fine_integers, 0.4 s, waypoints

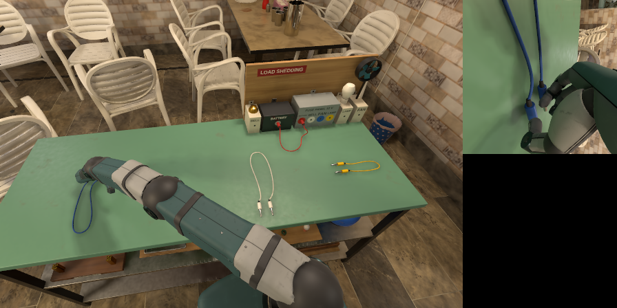R 695 536 14, 67 -12 -74, 5 99 -11, 10, tips 17 29 106, 18 64 107, 6 43 73. Base. Head -15 49. Camera 14 151 769, 64 -17 -75, -26 -97 0
69463,53624,1358,93,24049,-1608,1041,1736,2852,10606,1765,6437,10683,622,4349,7271,0,0,0,-2628,8484

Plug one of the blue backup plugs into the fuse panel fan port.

69448,53493,301,46,24083,-1731,639,1734,3148,10506,1781,6242,10651,631,4348,6865,6,0,2,-2632,8482
